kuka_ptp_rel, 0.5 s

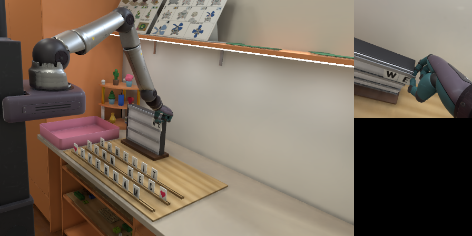R joints -14 67 -6 88 -12 -20 37, 666 137 215, 12 25 -96, 99 -9 10, 0, tips 17 36 106, 19 54 108, 7 45 63, -10 43 56, -22 42 51. Torso joints 962. Base. Camera -298 -1041 696, 64 71 -28, 75 -65 8

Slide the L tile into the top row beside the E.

PTP_REL {A1 1.14, A2 -0.12, A3 0.44, A4 0.24, A5 -1.06, A6 -0.24, A7 -0.01}
GRIP(6.2)
SET_thumb({thumb_x 0.3, thumb_y -1.2, thumb_z -0.3})
SET_index({index_x -1.0, index_y 6.4, index_z -0.2})
SET_middle({middle_x 0.0, middle_y -1.0, middle_z 10.8})
SET_ring({ring_x 0.2, ring_y -2.9, ring_z 8.1})
SET_little({little_x -0.3, little_y -0.8, little_z 5.3})
